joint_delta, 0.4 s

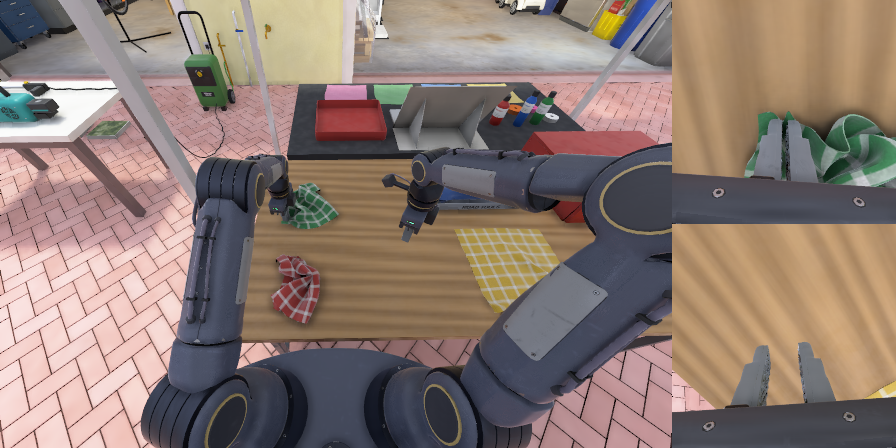R joints -6 23 2 103 -24 59 -39, 445 -196 152, 0 1 -100, 87 -50 0, 24. L joints -16 64 -29 63 7 57 80, 618 178 14, 1 0 -100, 99 -15 1, 3. Torso joints 466. Base. Head 0 52. Camera 48 -1 693, 62 0 -78, 0 -100 0

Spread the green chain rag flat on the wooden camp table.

L499499500499500506501497 B500500500
